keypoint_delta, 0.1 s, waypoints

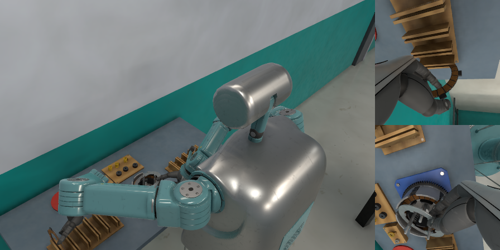R -24 1022 915, -93 30 19, 28 95 -12, 0, tips 15 38 124, 21 53 126, 5 53 125. L -337 1018 623, -36 21 -91, 36 -87 -35, 14, tips 15 -26 124, 15 -67 125, 7 -43 74. Base. Camera 1142, 5 62 79, 100 -9 0

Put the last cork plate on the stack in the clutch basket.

R512493497499494501502503500t500498499i500504499m500504499 L501499500496507502500497498t500497500i500505500m500500500 B500500500
